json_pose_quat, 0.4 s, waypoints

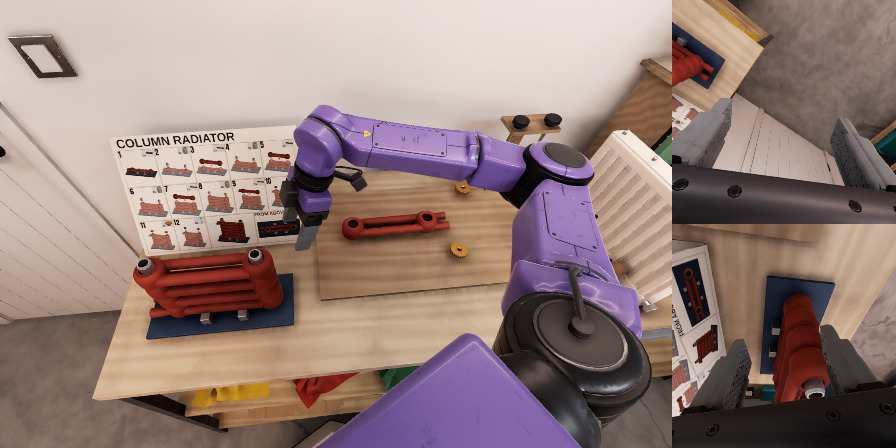R 468 -179 205, 5 31 -95, -99 16 0, 67. L 468 371 461, 0 0 -100, 0 100 0, 94. Base. Head -33 52. Camera 113 -42 695, 52 -34 -78, -54 -84 0
{"right": {"position": [0.468, -0.179, 0.205], "rotation": [0.123, -0.641, 0.750, 0.104], "gripper": 0.067}, "left": {"position": [0.468, 0.371, 0.461], "rotation": [0.000, 0.000, 1.000, 0.000], "gripper": 0.094}, "base": [0.000, 0.000, 0.000], "head": [-0.575, 0.902]}

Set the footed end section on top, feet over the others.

{"right": {"position": [0.479, -0.326, 0.135], "rotation": [0.039, -0.562, 0.826, 0.028]}, "left": {"position": [0.469, 0.372, 0.460]}, "head": [-0.572, 0.901]}
